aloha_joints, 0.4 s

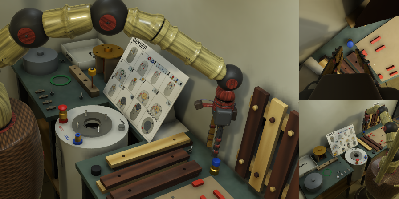R joints 25 49 17 55 0 60 4, 733 -319 114, -1 1 -100, -47 -88 0, 46. Torso joints 262. Base. Camera 5 -1181 986, 40 75 -54, 90 -43 7
[0.428, 0.861, 0.290, 0.955, 0.002, 1.043, 0.064, 0.35, 0.262, 0.000, 0.000, 0.000]

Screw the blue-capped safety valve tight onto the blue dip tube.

[0.437, 0.930, 0.267, 0.888, 0.001, 1.054, 0.000, 0.35, 0.262, 0.000, 0.000, 0.000]
